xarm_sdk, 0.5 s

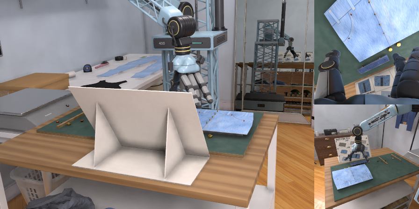R 709 278 133, 0 0 -100, 58 81 0, 152, tips 0 -91 177, 30 124 157, 0 89 178, -30 124 157. Base. Camera 1952 777 520, -86 -43 -29, -43 90 -7
arm.set_servo_cartesian([708.8, 278.0, 133.1, 179.9, 0.0, 144.3])
arm.set_gripper_position(850)
arm.move_thumb(0.0, -90.8, 176.5)
arm.move_index(30.3, 124.3, 157.4)
arm.move_middle(0.0, 88.6, 178.3)
arm.move_ring(-30.3, 124.0, 157.3)
base.move(0.0, 0.0, 0.0)

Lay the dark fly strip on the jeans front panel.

arm.set_servo_cartesian([730.3, 270.9, 118.7, 178.7, 0.3, 165.2])
arm.set_gripper_position(676)
arm.move_thumb(0.0, -73.7, 176.1)
arm.move_index(30.3, 124.6, 157.2)
arm.move_middle(0.0, 68.9, 178.1)
arm.move_ring(-30.3, 124.4, 157.0)
base.move(0.1, 0.0, 0.0)
